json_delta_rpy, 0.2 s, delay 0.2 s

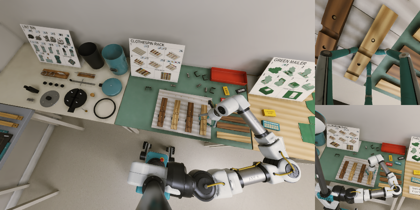R 446 -308 852, 0 2 -100, -1 -100 -2, 49, tips 0 -37 200, 22 18 198, -21 18 198. Base. Camera 172 1 1723, 35 7 -93, 18 -98 -1

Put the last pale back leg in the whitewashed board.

{"arm": {"grip": 0.39, "thumb": {"thumb_x": 0.0, "thumb_y": -7.8, "thumb_z": 0.0}, "index": {"index_x": 10.7, "index_y": 3.6, "index_z": 1.0}, "middle": {"middle_x": -11.6, "middle_y": 4.6, "middle_z": 1.0}}}
